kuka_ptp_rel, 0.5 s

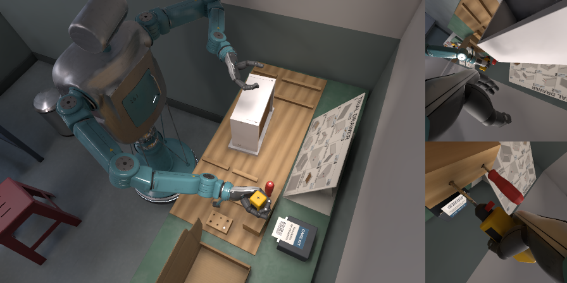R joints 88 26 -109 55 -35 -29 46, 803 -249 220, 87 -49 -4, 49 87 -3, 0, tips 20 42 120, 23 50 114, 5 37 100. L joints 89 61 -81 125 19 -37 -45, 590 181 365, 99 7 12, -12 89 44, 60, tips 15 -10 125, 21 -84 125, 4 -84 125. Torso joints 305. Base. Camera 866 -537 1172, -32 42 -85, 89 45 -11

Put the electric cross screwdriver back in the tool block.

R: PTP_REL {A1 -0.80, A2 -0.45, A3 0.07, A4 -0.93, A5 -1.37, A6 -0.10, A7 1.23}
L: PTP_REL {A1 0.00, A2 0.05, A3 0.01, A4 0.08, A5 -0.02, A6 -0.03, A7 0.02}
L: GRIP(59.4)
